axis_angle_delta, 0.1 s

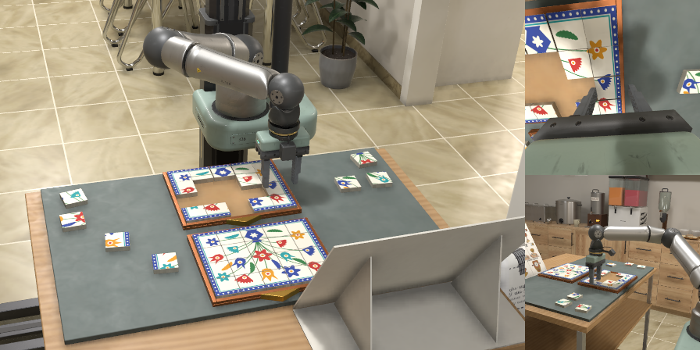R 576 -64 51, 0 0 -100, 0 100 0, 58. Base. Camera 2057 -615 1069, -80 27 -54, 30 95 5

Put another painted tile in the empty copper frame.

position: 0.1 3.9 0.6; rotation: 0.00 0.00 -1.00 1.0
